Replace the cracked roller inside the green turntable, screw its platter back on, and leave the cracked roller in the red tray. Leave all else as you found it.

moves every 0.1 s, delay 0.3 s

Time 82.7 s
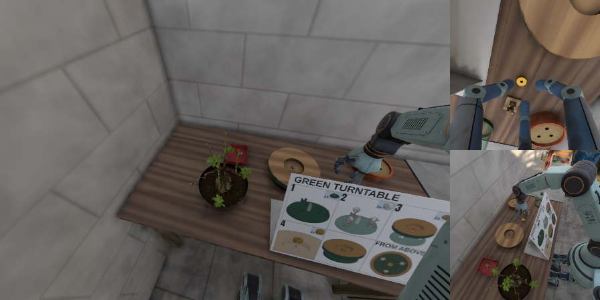C549 R617634331499600500523500597029t500475644i519511644m482510644e576531267

R503522500500492500500t500492503m489506504
R501517500500497499500
R500509500m498501500
R499503500500500500500
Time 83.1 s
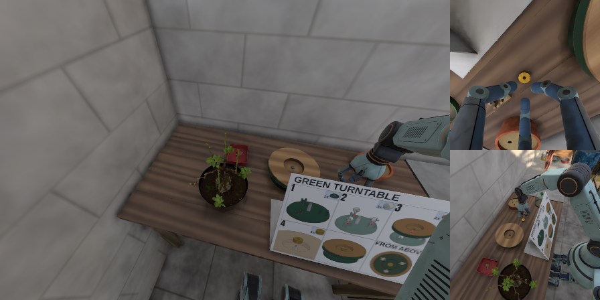C549 R622642330500600500487500599032t500474646i520512645m480512645e579534269

R500500500
hold
hold
hold
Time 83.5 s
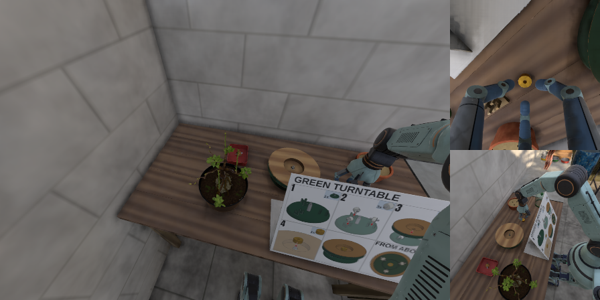C549 R622647330500600500485500599041t500471647i525514647m475514646e580536271

R500507500
R499515500
R499517500
R500515499
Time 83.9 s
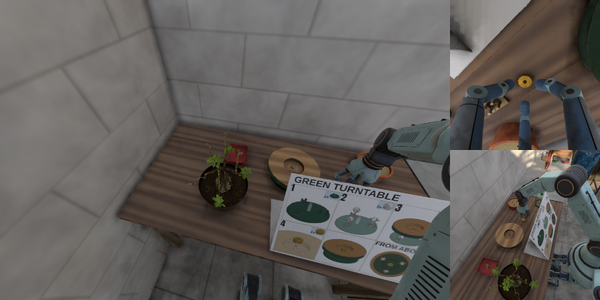C549 R622648330500600500485500599041t500471647i525515647m475515647e580536271

R500514499
R500513500
hold
R500502500
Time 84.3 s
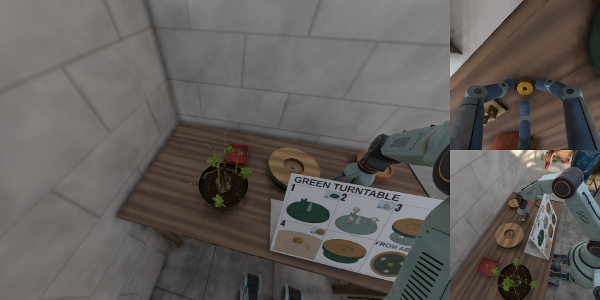C549 R622654330500600500485500599041t500471647i525515647m475515647e581538273

hold
Rt500505500i496497500m504498500
hold
Rt500505500i495497500m504498500
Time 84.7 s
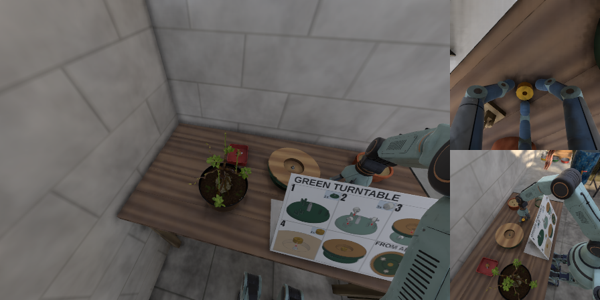C549 R622657330500600500485500599041t500471647i525515647m475515647e582540274

Rt500505500i495498500m504497500
Rt500505500i495498500m504497500
Rt500505500i495497500m504497500
Rt500505500i495497500m504498500
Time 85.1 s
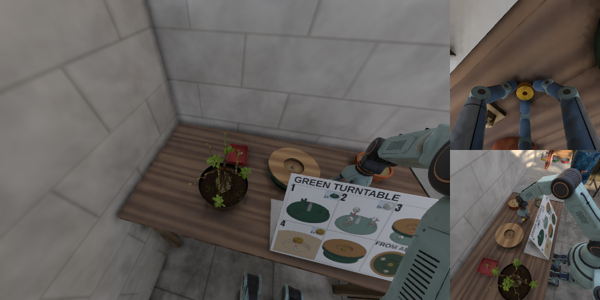C549 R622657330500600500485500599032t500477647i521512647m479513647e582540274

Rt500503499i497498499m503498499
Rt500506497i493496496m507496496
Rt500509495i489494493m512493493
hold
Rm511494495
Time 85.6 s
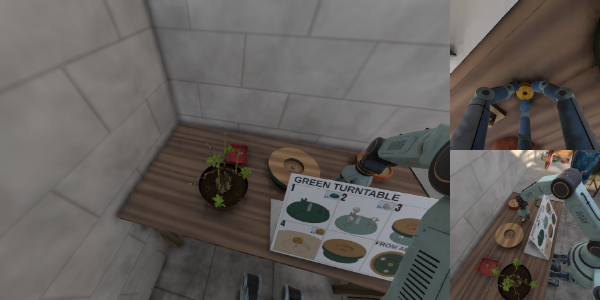C549 R622657330500600500485500599024t500480647i517510647m481511647e582540274

Ri490494495
hold
hold
R500489500500499500500
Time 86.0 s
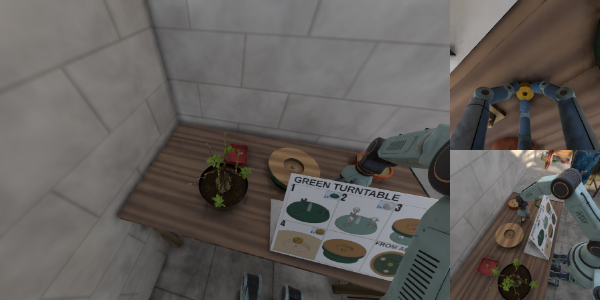C549 R622657330500600500485500599023t500481646i517510646m482510646e582540274

R498477501500497500500
R492468503500489500500
R485464506500479500500
R478468510499467500500
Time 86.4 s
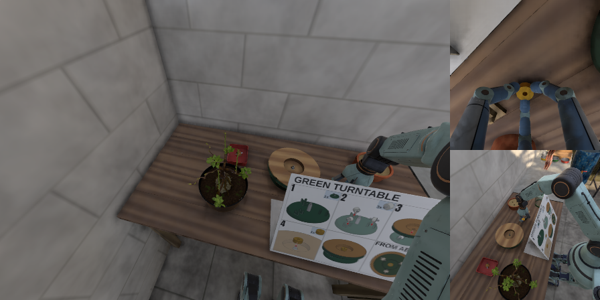C549 R622653330500600500484500599023t500481646i517510646m482510646e582539273

R472476512499458500500
R469482513500454500500
R468484513500453500500
R468486513499453500500
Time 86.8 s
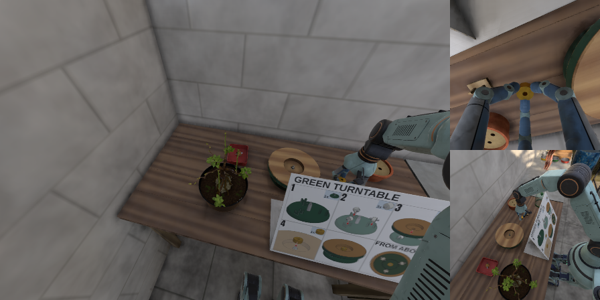C549 R612639334500600500440500580023t500481646i517510646m482510646e574532269

R469488513499453500500i490495496m511493495
R469491513500453500500
R469492513500453501500
R468493513500453501500
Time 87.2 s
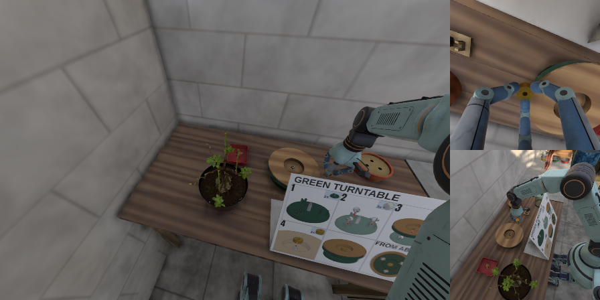C549 R598632339501600500402501521023t500481646i517510646m482510646e568529269

R469494514500453500500
R471496513500456500500
R473498511500460500500
R477499509500465500500
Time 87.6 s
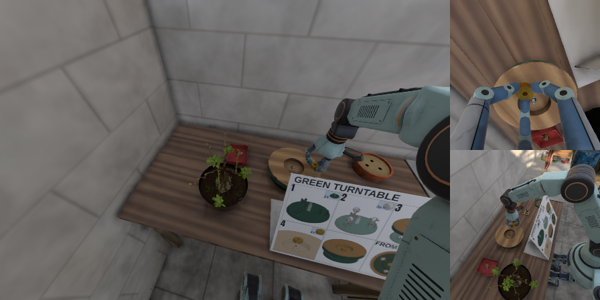C549 R586630344500600500408500461023t500481646i517510646m482510646e564528270

R481499508500471500500
R485500506500478501500
R489501505500484501500
R495500503500492500500
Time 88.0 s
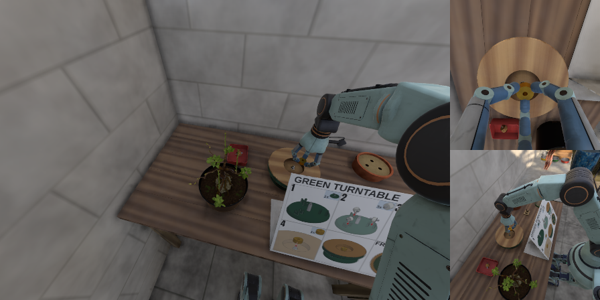C549 R576629349501600500444500417023t500481646i517510646m482510646e560529271

R499500501500498500500
hold
hold
R500508499
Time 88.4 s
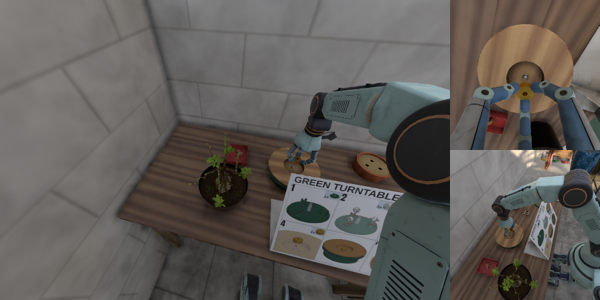C549 R572629350500600500461500408023t500481646i517510646m482510646e558530273

R500517499i489495495
R501520500
R501518500
R500514499
R500510500
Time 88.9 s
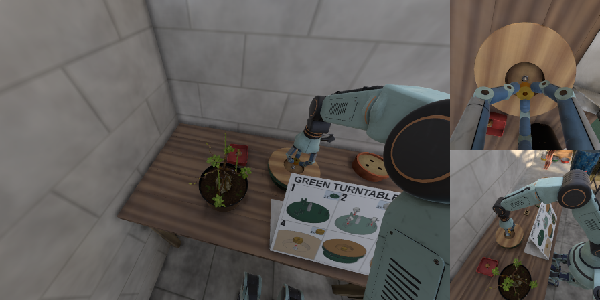C549 R572633350500600500461500408023t500481646i517510646m482510646e558531274

R500508500
R500508500
R500508500
hold
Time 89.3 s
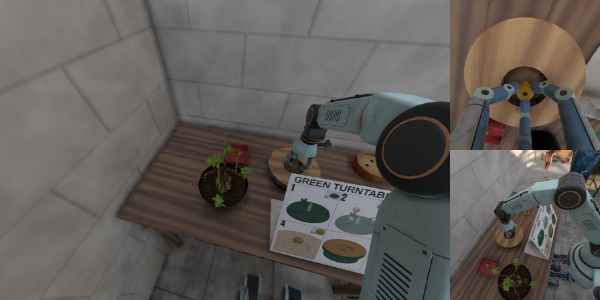C549 R572639350500600500461500408023t500482646i516510646m482510646e559533276

hold
R499501499500523500500i488495495m512493494
R499501500500546500500t500510496i487495494m513493493
R499501500500555500500
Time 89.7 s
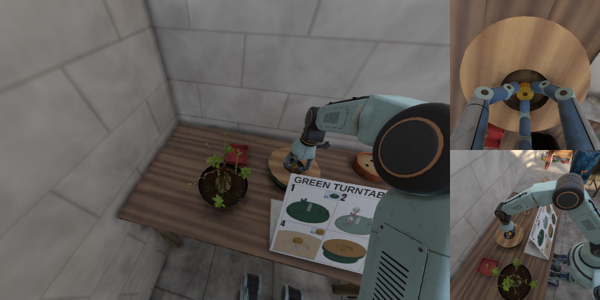C549 R572641350500600500461500408023t500481646i517510646m482510646e559534277

R499501500500556500500i486495494m513492494
R499500500500557500500
R499500500501556500500
R499501500501556500500
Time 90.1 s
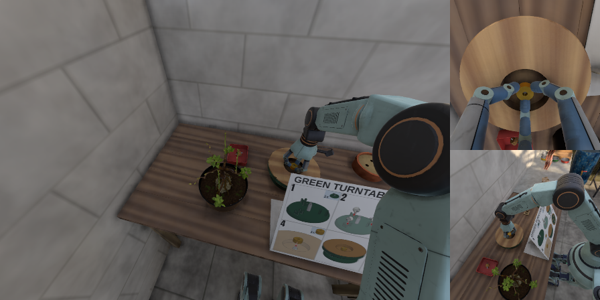C549 R572641350500600500420500441023t500481646i517509646m483510646e559534277

R499501500500556501500
R500501501500556501500
R500501501500556500500
R500501501500555500500
